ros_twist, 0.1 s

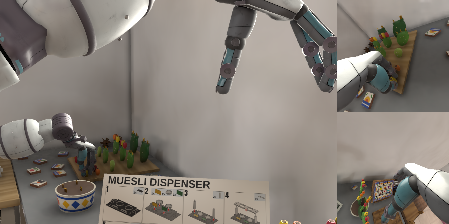R 697 -652 560, 8 -6 -99, 80 -59 10, 119, tips 21 -14 152, 30 130 154, 6 130 155. L 565 437 40, 0 1 -100, -69 -72 0, 9, tips 21 -42 153, 34 -70 155, 9 -73 155. Camera 363 -1115 629, 34 92 -21, 94 -35 1

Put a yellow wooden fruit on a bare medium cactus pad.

right_twist: {linear: {x: 0.000, y: 0.000, z: 0.000}, angular: {x: 0.00, y: 0.00, z: 0.00}}
right_gripper: {position: 0.119}
right_thumb: {thumb_x: 0.000, thumb_y: 0.000, thumb_z: 0.000}
right_index: {index_x: 0.000, index_y: 0.000, index_z: 0.000}
right_middle: {middle_x: 0.000, middle_y: 0.000, middle_z: 0.000}
left_twist: {linear: {x: 0.010, y: 0.008, z: 0.085}, angular: {x: 0.00, y: 0.00, z: 0.00}}
left_gripper: {position: 0.000}
left_thumb: {thumb_x: 0.000, thumb_y: 0.000, thumb_z: 0.000}
left_index: {index_x: 0.000, index_y: 0.000, index_z: 0.000}
left_middle: {middle_x: 0.000, middle_y: 0.000, middle_z: 0.000}
